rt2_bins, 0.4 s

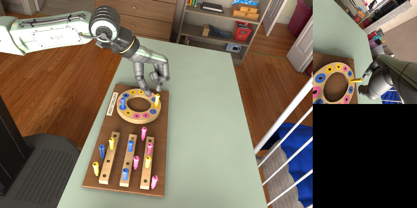R 554 81 111, 30 -27 -91, 69 72 2, 11, tips 20 35 148, 21 78 150, 8 53 88, -14 48 80. Camera 573 -467 582, 0 71 -70, 98 13 13

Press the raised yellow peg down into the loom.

0 116 122 120 153 176 128 231 128 128 128 128 128 128 128 128 128 128 128 128
